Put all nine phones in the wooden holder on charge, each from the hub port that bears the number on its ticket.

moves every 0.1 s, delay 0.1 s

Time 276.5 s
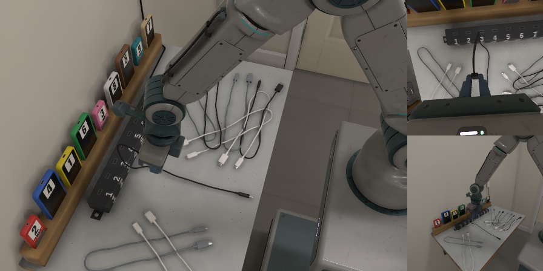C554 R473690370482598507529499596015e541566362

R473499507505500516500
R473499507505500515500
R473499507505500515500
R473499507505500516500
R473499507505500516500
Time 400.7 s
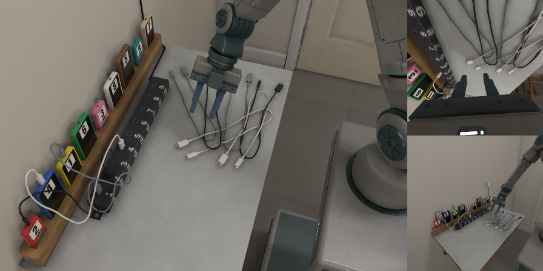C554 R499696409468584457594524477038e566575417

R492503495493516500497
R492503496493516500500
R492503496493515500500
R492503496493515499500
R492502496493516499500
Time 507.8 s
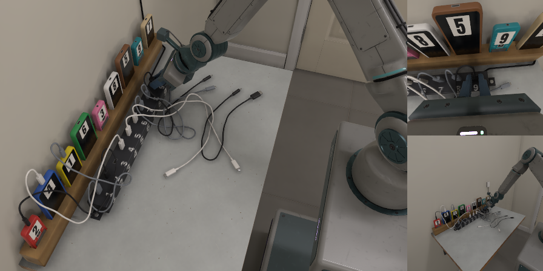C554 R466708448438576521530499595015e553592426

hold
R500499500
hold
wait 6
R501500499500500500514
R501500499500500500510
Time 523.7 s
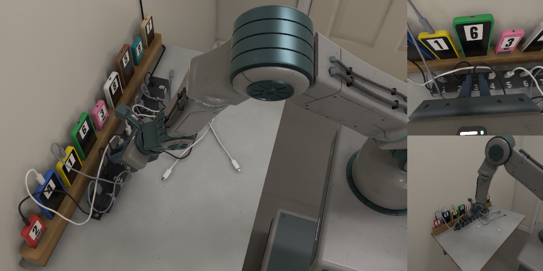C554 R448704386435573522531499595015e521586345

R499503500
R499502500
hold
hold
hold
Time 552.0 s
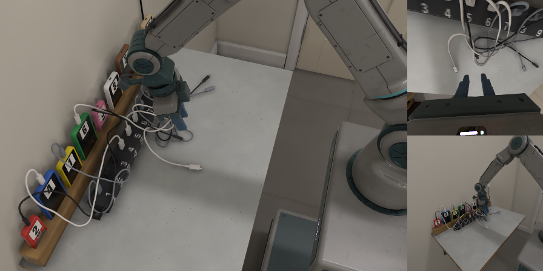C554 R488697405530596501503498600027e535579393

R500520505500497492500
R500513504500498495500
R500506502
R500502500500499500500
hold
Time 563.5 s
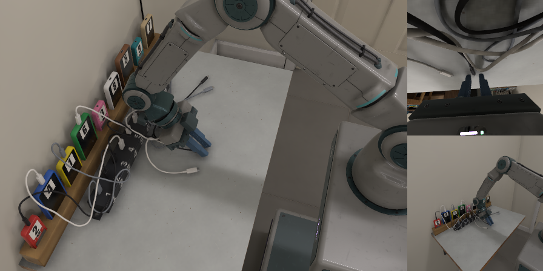C554 R502716397563576484526499597018e519602398

R498501500499499494500
R498501500499500495500
R499500501499500497500
hold
R500500500
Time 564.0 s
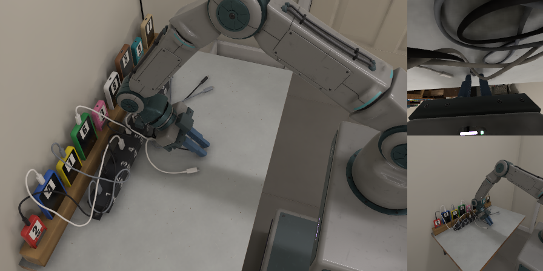C554 R501716397569570483525499597018e516607398

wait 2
R499500500500499500500
R496500500500498500503
R494500500500496500500
R493500501500495500495
R493500501500495500500
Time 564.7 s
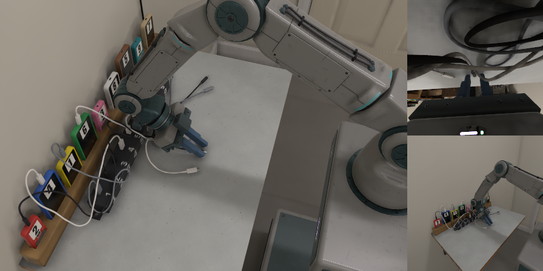C554 R499716397570570485522499598021e515608397

R494501500500496500500
R497502500
R499502500500499500500
hold
R500501500
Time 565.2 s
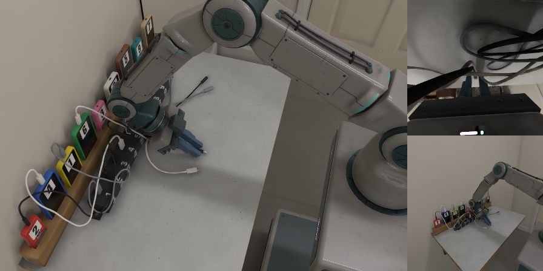C554 R497717397570570489516499599016e514610396

hold
hold
hold
R500501500500500500496
hold
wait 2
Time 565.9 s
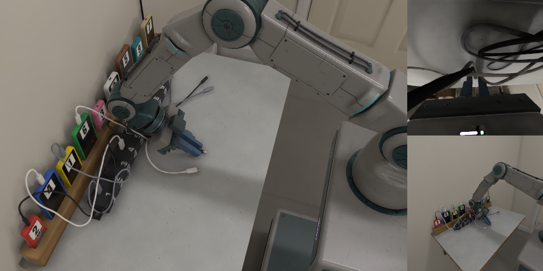C554 R497717397571570490516499599012e514610396

R500501501500500500487
hold
hold
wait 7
R502492501501500503500
R503482501501500506500
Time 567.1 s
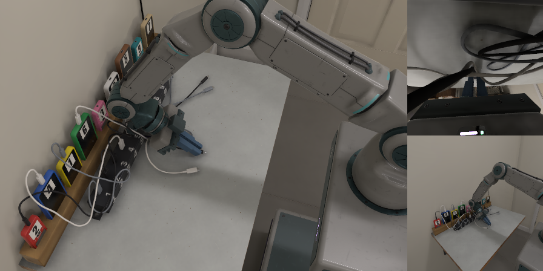C554 R497717397571570489516499599007e514610396

R503475501502501509500
R501475502503501511500
R498480502503501512500
R496486502503501513500
R495489502503501514500
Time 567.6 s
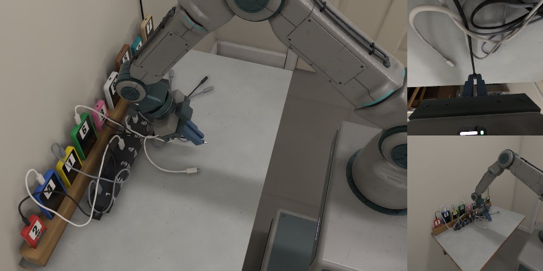C554 R497706398557581492517498599007e523593394

R495489502503501515500
R496488503503501515500
R495489503503501514500
R495489503504501514500
R495488502504501514500
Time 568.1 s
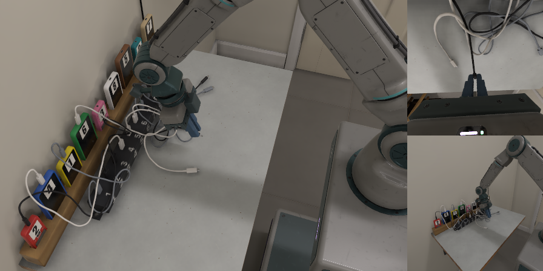C554 R495700400533594496520497598007e534579392

R495488502503501515500
R495488503503501515500
R494489503503501514500
R492489503504501514500
R489489504504501514500
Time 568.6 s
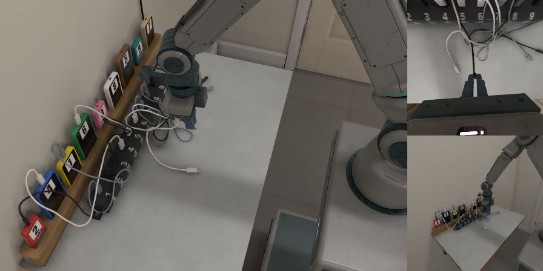C554 R492694401507600503523496597007e545569388

R487489504503501515500
R486489505503501515500
R485490505503501514500
R484489505504501514500
R484489505504501515500
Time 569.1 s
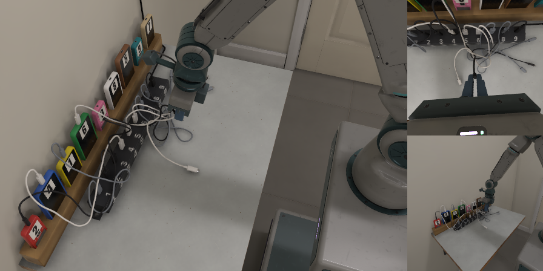C554 R485688403480598509526496597007e552564384

R485488505503501515500
R486488506503501514500
R484488506504501514500
R480488505504501515500
R472489505503500514500
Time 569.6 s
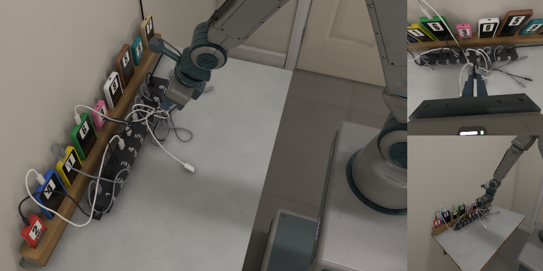C554 R477682406455588516528497596007e555561380

R465490506503501513500
R463492506503501512500
R466492504503501510500
R475494504502500507500
R483497502501500505500
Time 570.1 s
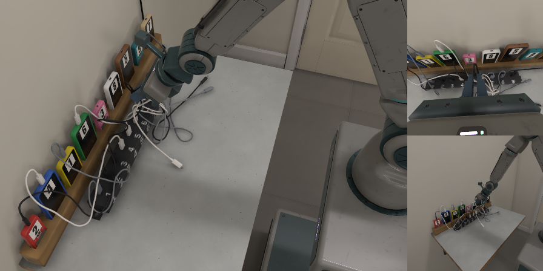C554 R459677409437574521530498595007e548564377

R492499500
hold
hold
hold
R495501501
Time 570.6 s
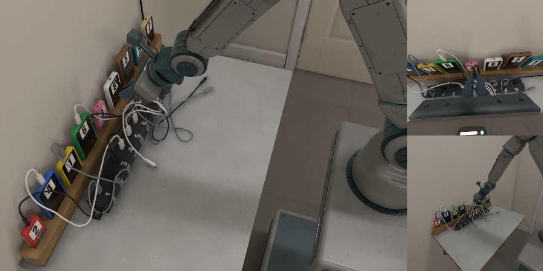C554 R455676410434571522530499595007e545566377

R490501502
R485503502
R481503502
R479504502
R479504502
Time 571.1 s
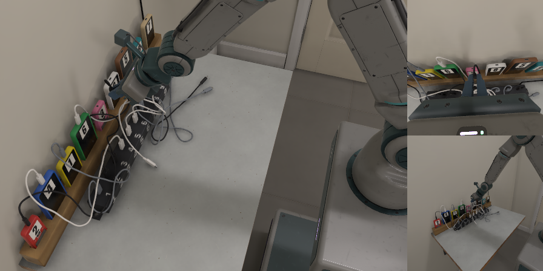C554 R448677411434572522530499595007e541568378

R481506501
R483507501
R487510501
R491511501
R494509501
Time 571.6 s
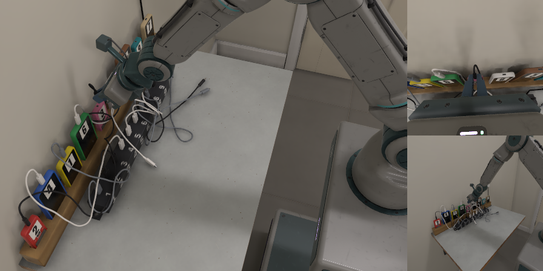C554 R439681411434572522530499595007e534574379

R496505501
R499503500
R500501500
hold
hold
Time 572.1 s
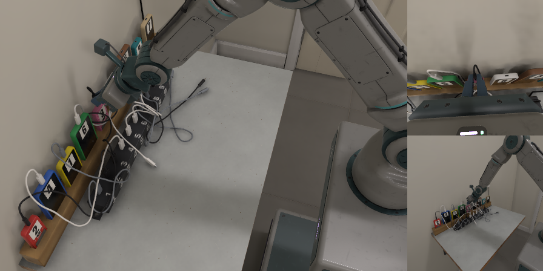C554 R437684412434571522530499595007e532576379

hold
hold
hold
R500501500
R501501500
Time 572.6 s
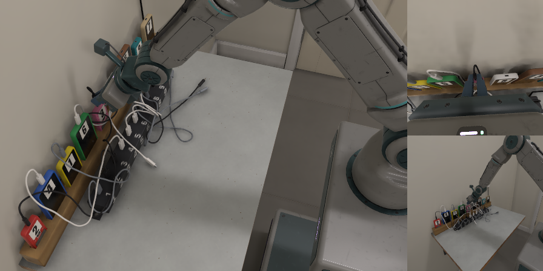C554 R437684412434571522530499595007e532576379

R501502500
R501501500
hold
hold
hold
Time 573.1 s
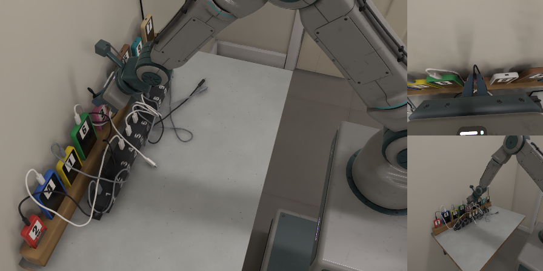C554 R438684412434571522530499595007e531577379

R500501499
R501503499
R501503499
R500503500
hold
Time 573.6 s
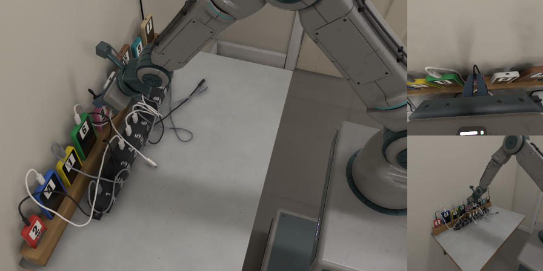C554 R438685411434571522530499595007e531577379

hold
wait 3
R500502500
R500503500
R500504500
R501504500
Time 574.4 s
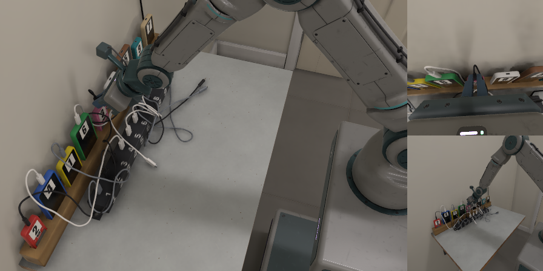C554 R438686411433571522530499595007e531577379

R501505500
R501506500
R501506500
R501507500
hold
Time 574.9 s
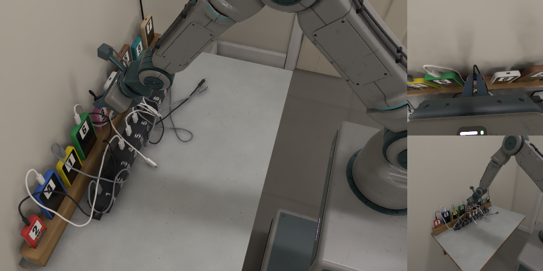C554 R438686411433570522530499595007e530578379

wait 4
R501502500
R501501500
R500500500
hold
R500499501
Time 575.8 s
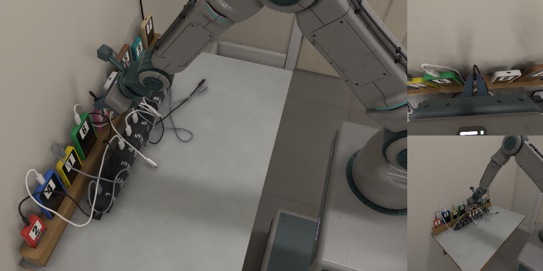C554 R438687411433571522530499595007e530578379

hold
hold
hold
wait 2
R500499499
hold
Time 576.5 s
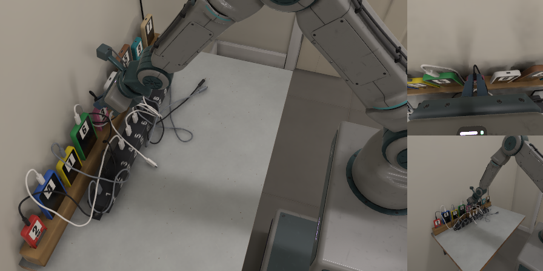C554 R438687411434572522530499595007e530578379

hold
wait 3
R500500500
R500501501500500500515
R500501501500500500511
hold
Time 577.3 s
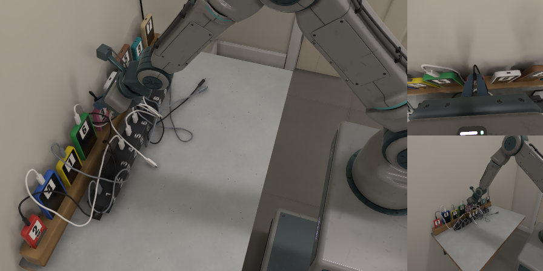C554 R438687411434572522530499595019e530578379

hold
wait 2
R507495498
R514489496500500500503
R522482493500500499500
R528479490499500498500
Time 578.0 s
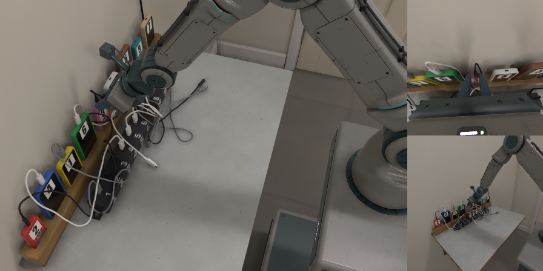C554 R441685411434571522530499595020e532575379

R533481487498500496500
R535486485498500494500
R536492483498500492500
R537497481497500490500
R538503481496500488500
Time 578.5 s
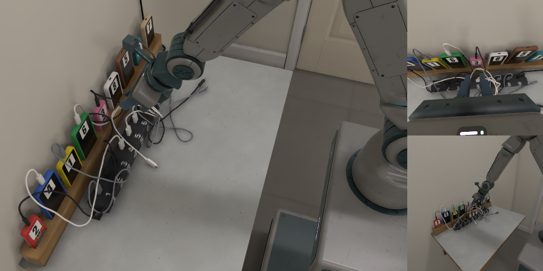C554 R458676403440577520530499595021e547564374

R538507482496500488500
R533508483497500489500
R527507485497500490500
R519505489498500492500
R512504493498500495500
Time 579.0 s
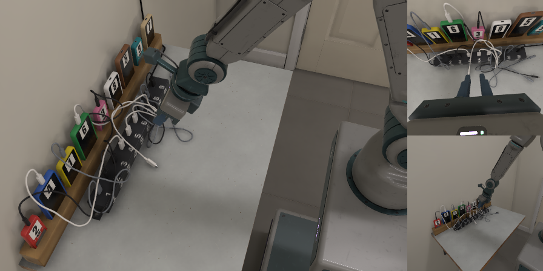C554 R477679394457589515530499595021e556559371

R506502495499500497500
hold
hold
hold
hold
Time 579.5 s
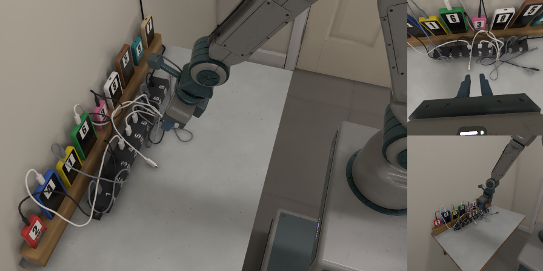C554 R480680392461591514530498595021e557558370

hold
hold
hold
hold
hold
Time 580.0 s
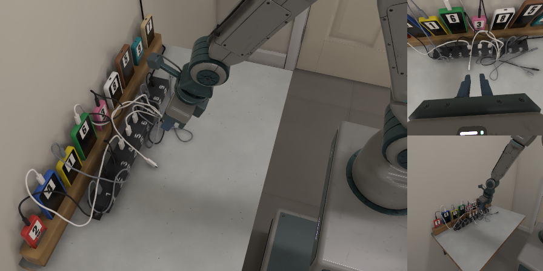C554 R480680392461591514530498595021e557558370

hold
hold
hold
hold
hold
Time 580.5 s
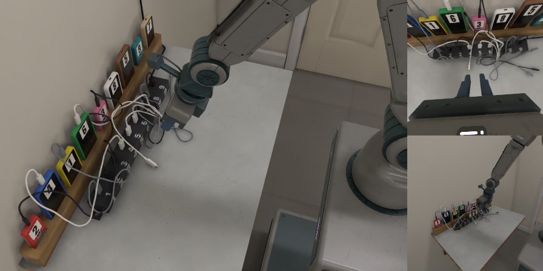C554 R480680392461591514530498595021e557558370

hold
R498504499499501497500
R496509498497502493500
R495515496495503489500
R495518495494504487500
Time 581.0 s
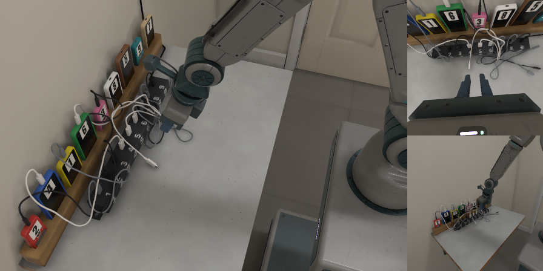C554 R479682391466593512531499595021e554560371

R494519495494505486500
R493519495494505485500
R493519496494504485500
R492520496494504485500e471525513
R490525496494504486500
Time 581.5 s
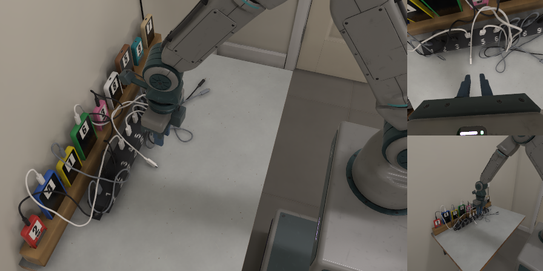C554 R476692389493600503539500592021e539569375

R488529497494504487500
R488530498495503489500
R490528499496503491500
R493522500497502493500
R495515500499501496500
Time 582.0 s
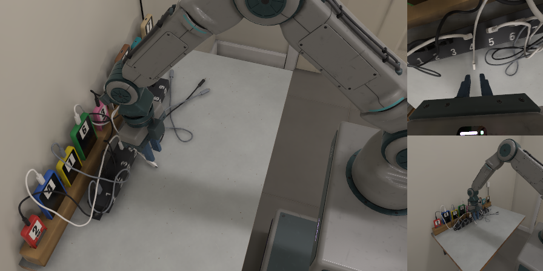C554 R470707387516598493545499589021e523587381

R497507500
R499501500500500500500
hold
hold
R500506501500501500503
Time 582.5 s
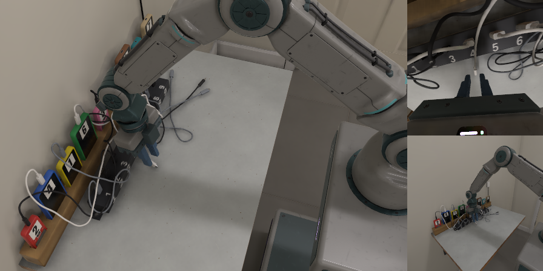C554 R468710387520598491546499589021e519591382

R499511502500502500494
R499514503
R499512502500501500500
R500507500
R499502500
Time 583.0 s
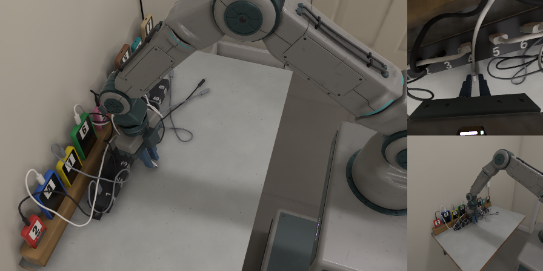C554 R468716388520598491548498588015e517595383

R500500500
hold
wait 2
R500500500500500500485
hold
hold
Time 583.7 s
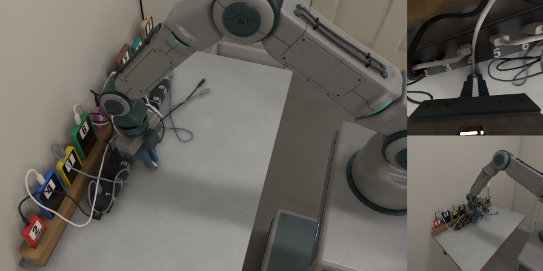C554 R468716388519598491548498588006e517595383

hold
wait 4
R501499500
R502497499501500501500
R502495499503501501500
R502495499503501501500
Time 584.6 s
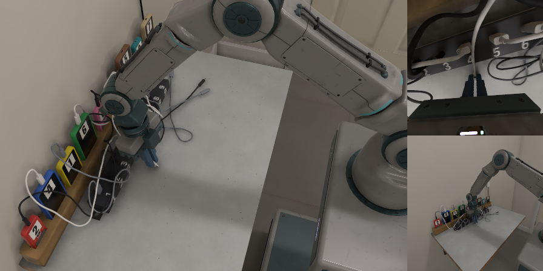C554 R468716388519598491548498588006e517595383

R503496499503501501500
R504496500505502500500
R504496499507503500500
R503497498508504500500
R503497498509504500500
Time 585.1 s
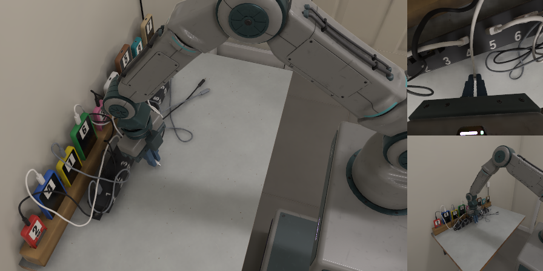C554 R470714387518598499551491585006e518591377

R504497499510505500500
R505498499510505500500
R504498499510505500500
R504499498509505500500
R504498498509505500500
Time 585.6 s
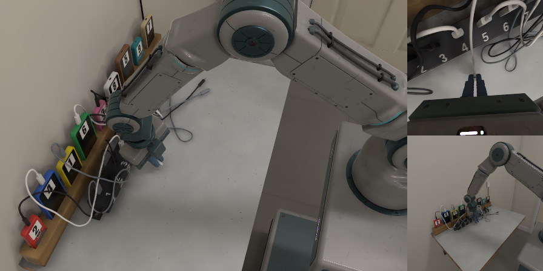C554 R472712387518597515559477578006e518589365

R505498498510505500500
R505498498510505500500
R504498498510505500500
R504498499510505500500
R504498499510505499500
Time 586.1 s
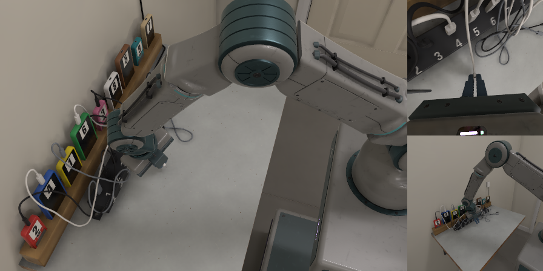C554 R474711385520593530566464566006e517589353

R504498498510506500500
R504499498510507500500
R506500498510508500500
R505500499510508500500
R506500499510508500500
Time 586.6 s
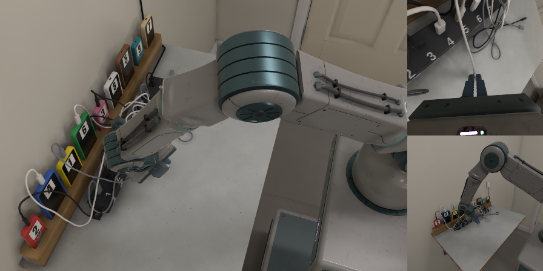C554 R477711384525586544573453550006e517593341

R506500499510509500500
R506501498510509500500
R506501498510509500500
R505500498510509501500
R505500498509509501500
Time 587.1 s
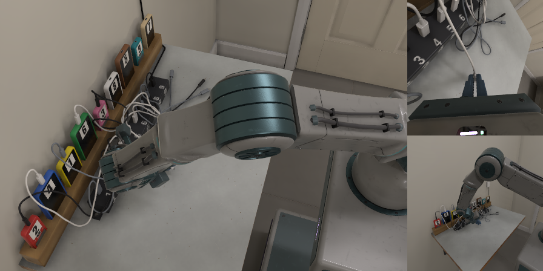C554 R480711384534577555579446527006e515600331

R506500498509509500500
R506500498510509500500
R506501498510509500500
R506501498510509500500
R504502498509510500500
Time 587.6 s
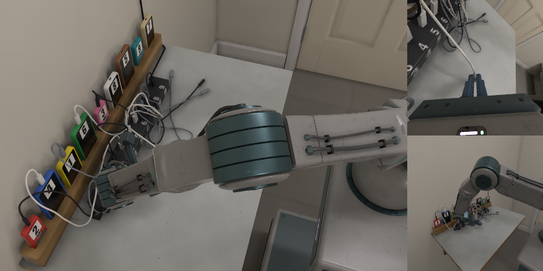C554 R483711382543566561583444503006e514607324

R502503499508510500500
R501504500508509500500
R500505501507508500500
R500504501505507501500
R500503501503505501500
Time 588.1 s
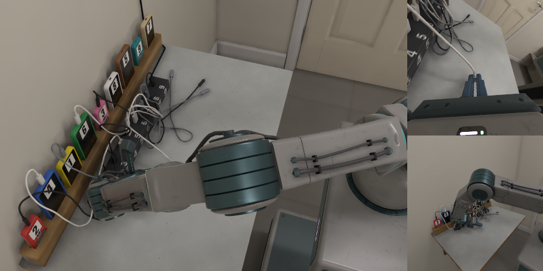C554 R484713382554557563581445480006e511617321

R500501500502503500500
R500501500
hold
hold
hold
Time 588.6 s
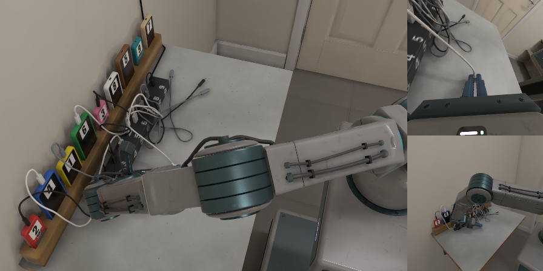C554 R484714382557555562580446474006e510620322

R498500501
R495500503
R494501504
R494501503500501500515
R496500502500501500510
